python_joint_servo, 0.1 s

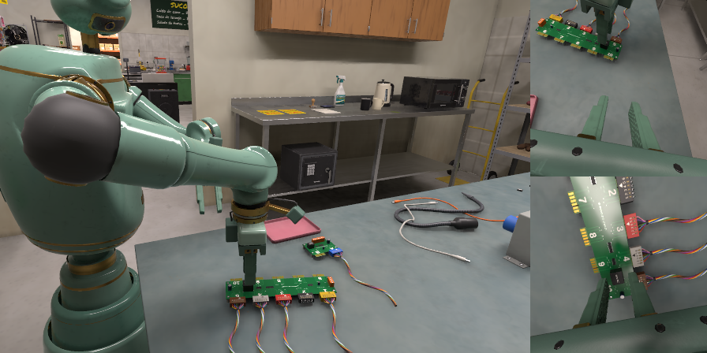R joints -48 99 36 122 -121 83 26, 365 -399 52, 0 -1 -100, -17 -99 1, 28. L joints 58 -1 -72 107 -150 81 -23, 319 -208 108, -3 -71 -70, -100 4 0, 30. Torso joints 315. Camera 227 -917 447, 28 90 -34, 96 -29 3
right.servo_j([-0.838, 1.736, 0.626, 2.127, -2.115, 1.457, 0.448])
right.gripper.move(0.028)
left.servo_j([1.014, -0.009, -1.265, 1.865, -2.621, 1.420, -0.397])
left.gripper.move(0.030)
torso.move(0.315)

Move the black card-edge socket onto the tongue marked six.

right.servo_j([-0.870, 1.754, 0.621, 2.120, -2.112, 1.412, 0.487])
left.servo_j([1.014, -0.009, -1.264, 1.863, -2.620, 1.420, -0.398])
